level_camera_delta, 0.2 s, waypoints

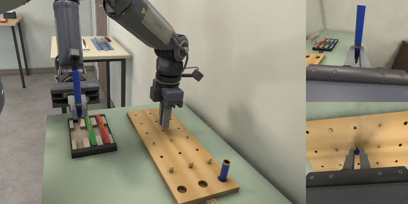R 55 345 592, 0 100 0, 35 0 -94, 12. L -144 239 438, 35 0 -93, -93 1 -35, 10. Base. Camera 374, 3 43 90, 100 -6 0

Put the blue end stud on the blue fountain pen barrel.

R495461496500500500489 L500500500500500500490 B500500500
